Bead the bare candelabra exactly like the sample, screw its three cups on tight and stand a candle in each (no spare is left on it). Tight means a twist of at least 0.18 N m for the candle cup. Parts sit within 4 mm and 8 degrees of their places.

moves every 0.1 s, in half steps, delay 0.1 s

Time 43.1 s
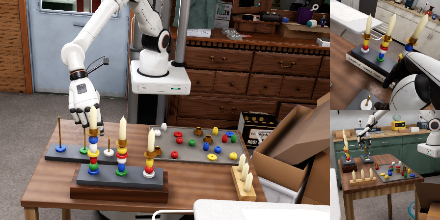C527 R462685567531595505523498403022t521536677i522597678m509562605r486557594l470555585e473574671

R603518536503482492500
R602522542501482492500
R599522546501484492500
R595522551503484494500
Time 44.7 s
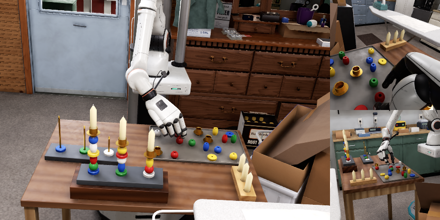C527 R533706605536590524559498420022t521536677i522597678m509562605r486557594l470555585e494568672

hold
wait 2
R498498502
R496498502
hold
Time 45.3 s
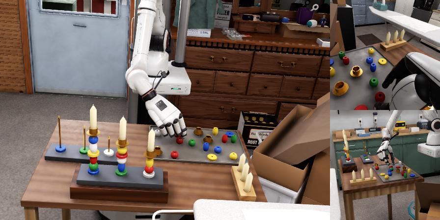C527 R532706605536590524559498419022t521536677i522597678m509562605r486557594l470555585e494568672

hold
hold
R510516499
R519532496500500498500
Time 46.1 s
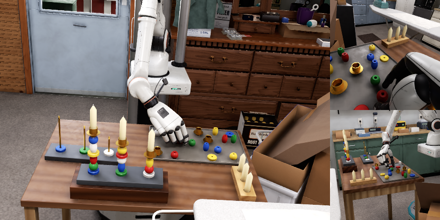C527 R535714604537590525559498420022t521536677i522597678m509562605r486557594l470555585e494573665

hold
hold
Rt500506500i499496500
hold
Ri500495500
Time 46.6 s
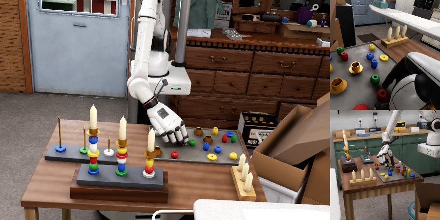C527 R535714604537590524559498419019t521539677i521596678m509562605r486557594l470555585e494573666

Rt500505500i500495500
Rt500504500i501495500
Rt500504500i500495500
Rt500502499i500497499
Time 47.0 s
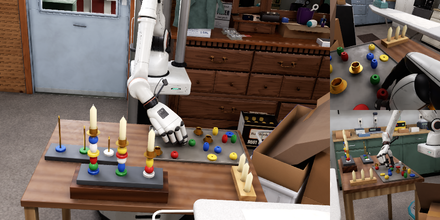C527 R535714604537590524559498419012t522543677i522591678m509562605r486557594l470555585e494573666

Rt500506498i500494498m500500498r500500498l500501498
Rt501510497i502490497m500499495r500500496l501500496
Rt501511497i502490497r500500496l501501496
R498486502t501511497i502489497m500500495r500500496l501501496
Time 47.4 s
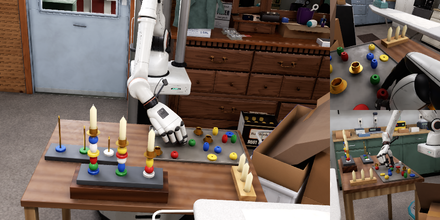C527 R535714604537590524559498419010t521544676i522590678m509561602r486557591l470556582e494573666

R494462499m500500495r500500496l501501496
R475446487r500500496
R445446470m500500496r499501496l500501497
R423454455m500500496r499501496l500500497
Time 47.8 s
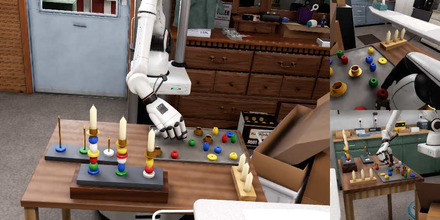C527 R531706602537590524559497419009t522545676i522589678m509561596r487557586l471557578e492569671

R413466450m500500496r499501496l500501497
R409474447m500500496r500501496l500501497
R408478445
R409478447m500502498r500502498l500501498
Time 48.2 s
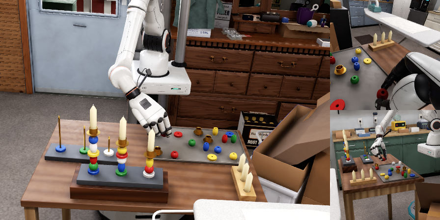C527 R512699590537590524559497419009t522545676i522589678m510561591r486558582l469558574e484573668

R411476450
R411476450
R411476448500500502500m500501499r499502499
R411476448
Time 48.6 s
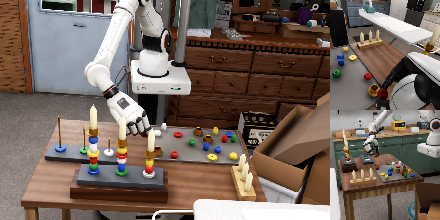C527 R489693577537590524560497420010t522545676i522589678m510563590r486560580l469559572e475580662

R413476450
R413478450
R413478450
R424480457
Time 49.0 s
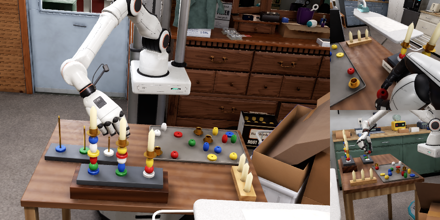C527 R470688566537590525560498420011t522545676i522589678m510564589r485561580l469559572e466592656

R443484467
R466490480
hold
R500498500
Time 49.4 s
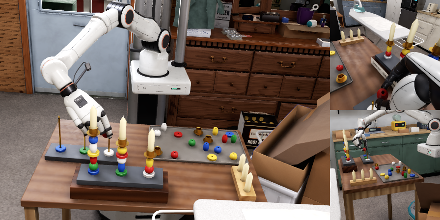C527 R461686560537590525560497420011t522545676i522589678m510564589r485561580l469559572e462600653

hold
R502496502
hold
hold
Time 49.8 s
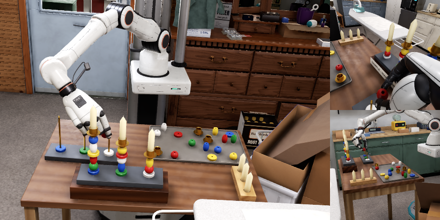C527 R461686560537590524560497420011t522545676i522589678m510564589r485561580l469559572e462600654

R504498502
hold
hold
Rt502511497i501490497
hold
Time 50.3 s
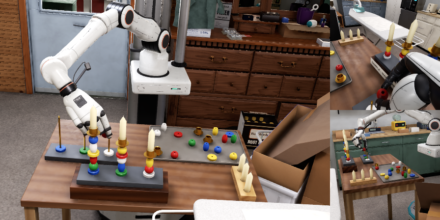C527 R461686560537590524560497420011t522545676i522589678m510564589r485561580l469559572e462599654

R502498504
R506500515
R511502525
R513502532
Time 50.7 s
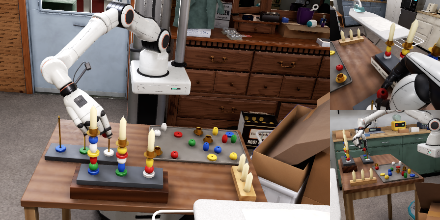C527 R462687562537590524560497420011t522545676i522590678m510564589r485561580l469559572e463596655

R511502527
R506506517
R501508506500500500500
R502508502
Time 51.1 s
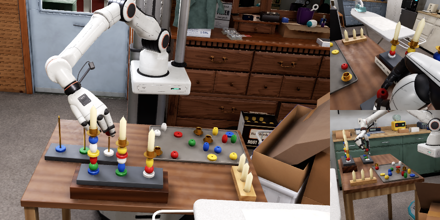C527 R464688567536590524559497420011t522545676i522590678m510564589r485561580l469559572e463593657

R502508502
R502508502
R502508502
hold
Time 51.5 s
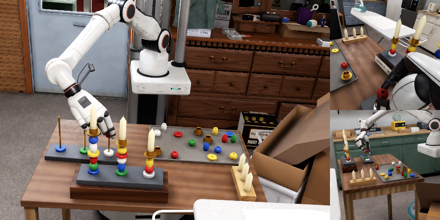C527 R464691567537590524559497420011t522545676i522590678m510564589r485561580l469559572e463594656

hold
R500498502
hold
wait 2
R502516502
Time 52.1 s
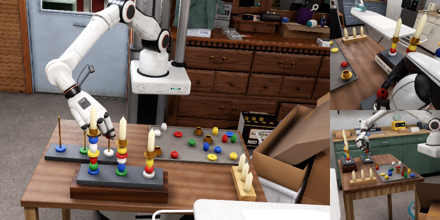C527 R464691567537590524559497420011t522545676i522590678m510564589r485561580l469559572e463594656

R502536502
R502552502
R502556502
R502548502
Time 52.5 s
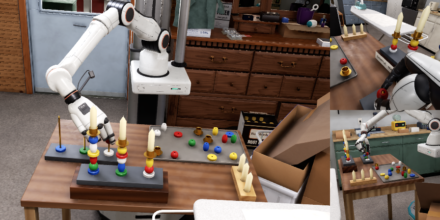C527 R464700567537590524559497420011t522545676i522590678m510564589r485561580l469559572e462599654

R502534502
R500516502
hold
hold
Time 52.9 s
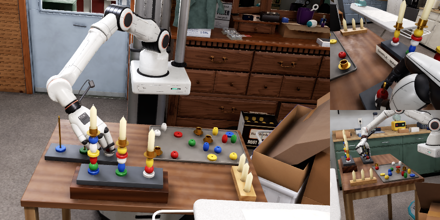C527 R464707567537590524559497420011t522545676i522590678m510564589r485561580l469559572e461602653

hold
Rt500507498i501492498
R502496502t500503499i500497499
Rt500499500i500501500
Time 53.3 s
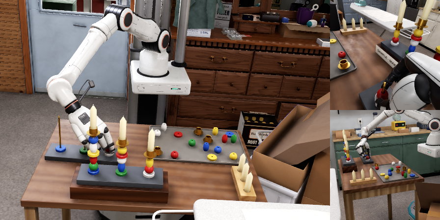C527 R464706567537590524559497420012t522544676i522590678m510564589r485561580l469559572e461602653

R502490502t500499500i500502500
R504472502t500498500i500502500
R513454508t500498500i500502500
R546450521500500502500t500494500i500505500m500499502r500499502l500499502
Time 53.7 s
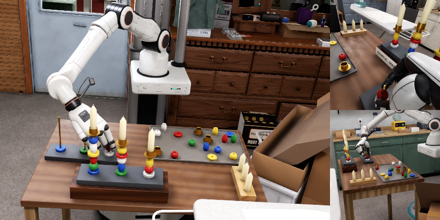C527 R465701567537590524559497419015t522542676i522592678m510564589r485561580l469559572e462598654

R579456535498500504500i500504500m500500503r500498506l501497504
R598470541m499497511r500498505l501497508
R600484544498498502500t500498500m499497511r500498509l501499505
R602496544498498502500i500501500m499499510l501500503
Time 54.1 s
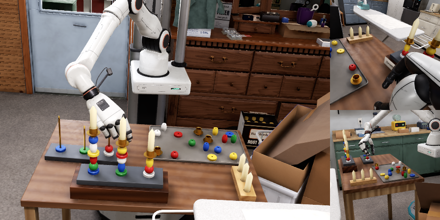C527 R487695576534591522559497420021t522537676i522597678m509560600r486558588l469556579e473582662

R601498546498500502500m500502505r500499507l501500502
R601502546500500502500m500501503r500500503l500500502
R602504544498500502500m500501503r500500503l500500502
R600510544498500502500m500500502l500500503
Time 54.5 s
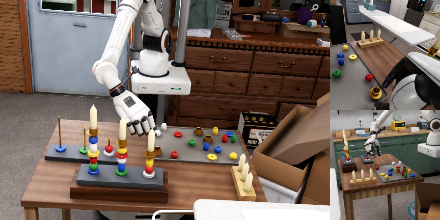C527 R509696586532592521559497419022t522536676i522598678m509562604r486557593l469556582e484572669

R599512546498500504500
R601514546l501500502
R599516546498500502500
R596518543496500502500
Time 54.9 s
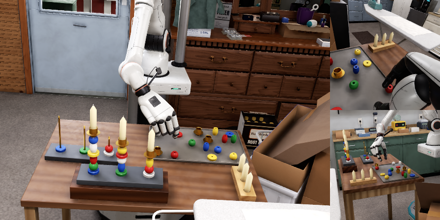C527 R529700594530593520559498419022t522536676i522598678m509562605r486557594l470556584e495567674

R594518543
R575516535498500502500
R554512524
R525504511
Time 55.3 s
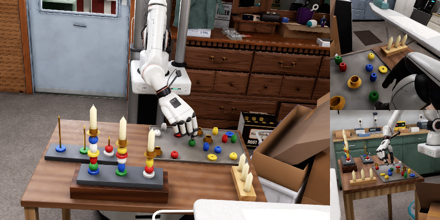C527 R545704601528594519559498419022t522536676i522598678m509562605r486557594l470556584e502565676

R506500505
hold
hold
hold
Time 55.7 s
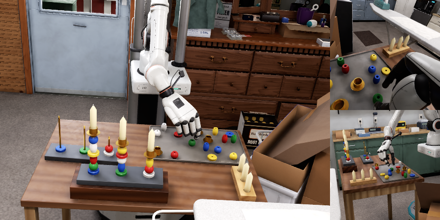C527 R546704602528594518559498419022t522536676i522598678m509562605r486557594l470556584e502565676

R500498502
hold
R498498502
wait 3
R508520501
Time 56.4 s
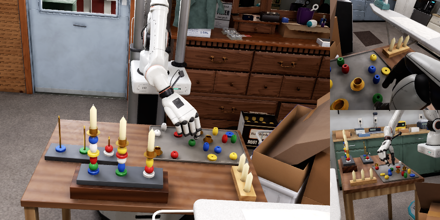C527 R546704602529594518559498419022t522536676i522598678m509562605r486557594l470556584e502565676

R514542502500498498500
R510548503
R504540502
R500522502
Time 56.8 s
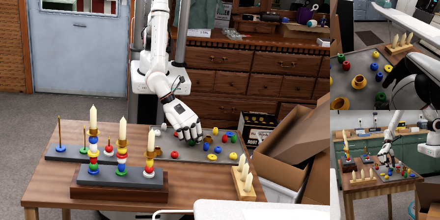C527 R548713602529594519560498420022t522536676i522598678m509562605r486557594l470556584e503570669

hold
hold
hold
Rt500502500i500498500
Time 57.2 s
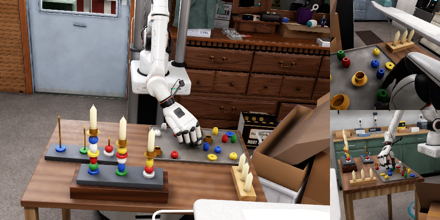C527 R548714602529594519560498420022t522536676i522598678m509562605r486557594l470556584e503571668

Rt500504500i500496500
hold
Rt499503500i499496500
Rt499503500i499496500
Ri500496500
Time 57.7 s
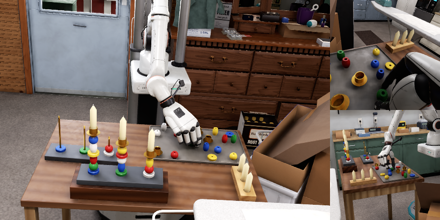C527 R548714602529594519560498420016t521540676i522594678m509562605r486557594l470556584e503571668

Rt500503500i500495500
Rt500499500i500499500
Rt500503499i500496499m500500499r500500499
Rt501507498i501492497m500500496r500500496l500500497
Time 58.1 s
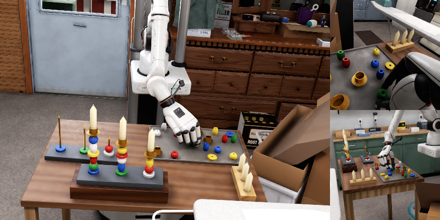C527 R548714602529594519560498420014t521541676i522591678m509562605r486557594l470556584e503571668

R498494502t501511497i501490497m500500495l501500496
R490476499m500500495r500500496l501501496
R476458495t501510498m500500495r500500496l501501496
R447452488500504500500m500500496r500500496
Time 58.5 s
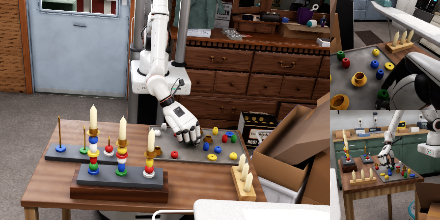C527 R547711601529594519560497420011t521543676i522589677m509562600r486557590l470557580e502568671

R418456481500506500500m500500496r500501496l500501497
R402462475500504500500m500500496r500501496l500501497
R400468475500504500500
R400470475502506500500m500500496r500501496l500501497
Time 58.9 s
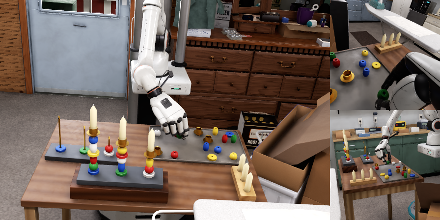C527 R529702596530594516557496418011t521544676i522589677m509562594r486558585l469558576e494566675

R400468475502506502500m500501496r500501496l500501497
R400468475502504502500
R400468475502504500500m500502498r499502498
R400470475502506500500
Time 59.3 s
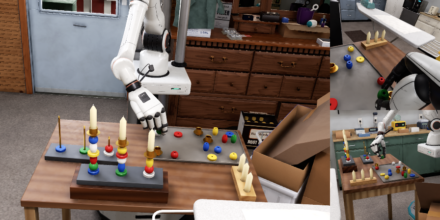C527 R505694590531594515553497415011t521544676i522589677m510563590r486559580l469559573e486567676

R400470475500506502500
R402468475500504502500
R400466475500504502500
R402470475502506500500
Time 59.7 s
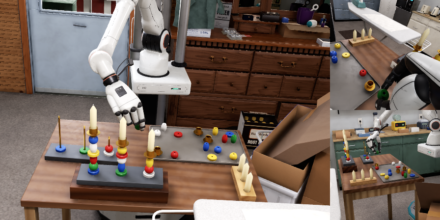C527 R486688585531594514550496413012t521544676i522589677m510564589r486560580l469559573e478569676

R404470475502506500500
R402468475500506502500
R402468475500506502500
R404468475500506502500
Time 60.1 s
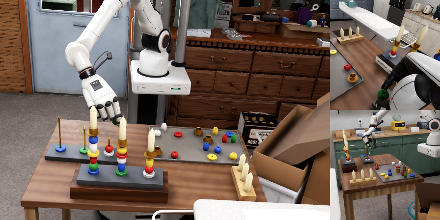C527 R461680578532594513545497411012t521544676i522589677m510564589r486560580l469559573e470574673

R402468475500506502500
R404468477500506500500
R404468477500506500500
R404468475500506502500
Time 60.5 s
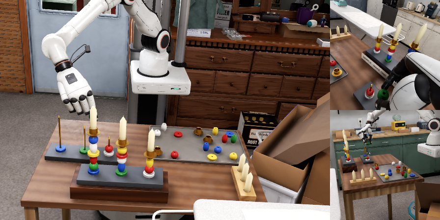C527 R440673572533594512541497409012t521544676i522589677m510564589r486560580l469559573e460582669

R406468475500506502500
R412472478
R420476479498504500500
R436486483498506502500
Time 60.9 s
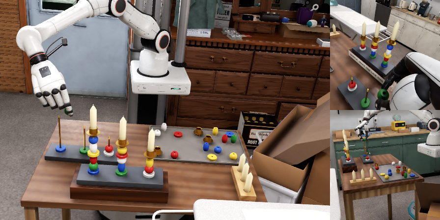C527 R419667567533594511538497408012t521544676i522589677m510564589r486560580l469559573e449597665

R455500489500504502500
R476506495
R492504499
hold
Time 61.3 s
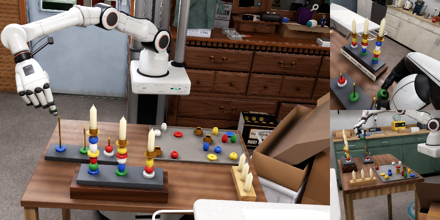C527 R412668565533594510537497407012t521544676i522589677m510564589r486560580l469559573e445605663

hold
hold
hold
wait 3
R511500507
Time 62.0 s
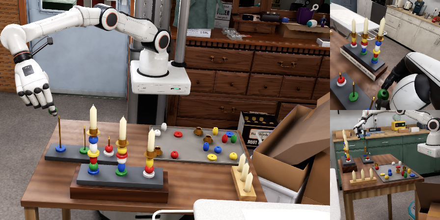C527 R412668565533594510537497407012t521544676i522589677m510564589r486560580l469559573e445605663

R521502512
R524502515
R521502514
R513504510
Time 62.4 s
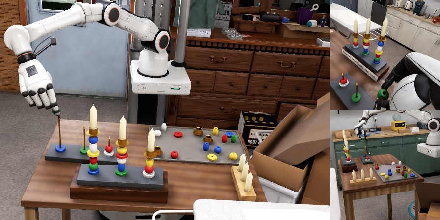C527 R416669567532594510537497407012t521544676i522589677m510564589r486560580l469559573e448598665

R506508505
R502510502
R502508502
R502506502
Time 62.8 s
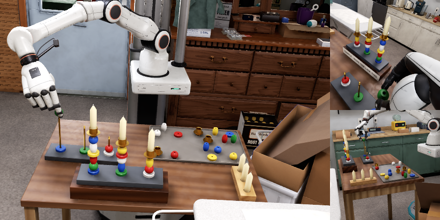C527 R417671568533594510537497407012t521544676i522589677m510564589r486560580l469559573e448598665

R502506504
hold
R502500502
hold
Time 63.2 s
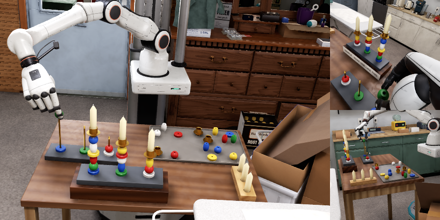C527 R417673568533594510537497407012t521544676i522589677m510564589r486560580l469559573e448598665

hold
R502518502
R502542502
R502560502
R502566502
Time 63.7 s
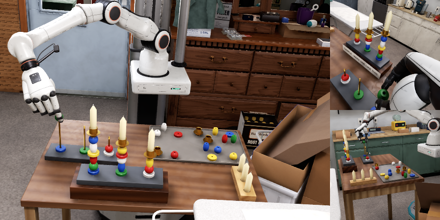C527 R417681568533594510537498407012t521544676i522589677m510564589r486560580l469559573e447600664

R502568502
R502566502
R502566502
R504566502
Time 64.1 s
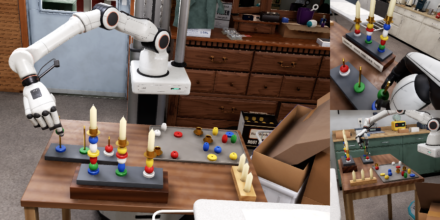C527 R417695568533594511537498407012t521544676i522589677m510564589r486560580l469559573e445607662

R504556502
R502540502
R502520502t502510497r500501499
hold
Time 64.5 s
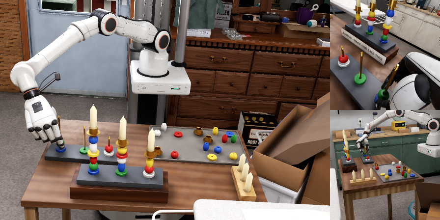C527 R417706567533594510536497407012t521544676i522589677m510564589r486560580l469559573e444611660

R502498502
hold
Rt501507499i501493499
R502496502t500502500i500498500
Rt500499500i500501500
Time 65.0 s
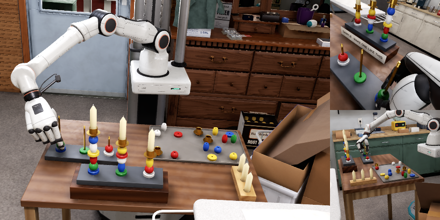C527 R417706568532594510536497407013t521543676i522590678m510564589r486561580l469559573e444610661

R502494502t500499500
R502490502t500498500i500502500
R502470502t500498500i500502500
R500448502t500497500i500503500
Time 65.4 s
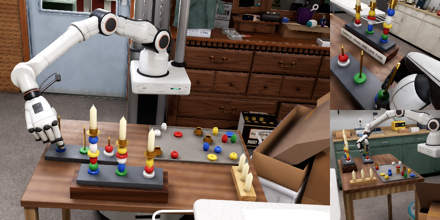C527 R417704568533594510536497407016t521541676i522592678m510564589r486561580l469559573e445609661

R500418502t500497500i500503500m500500503r500498503l501498503
R502398502m500498509r500497509l500499505
R504386502t501498500i500502500m499499506r500499507l501496506
R512394503m499498509r500499504l501498507
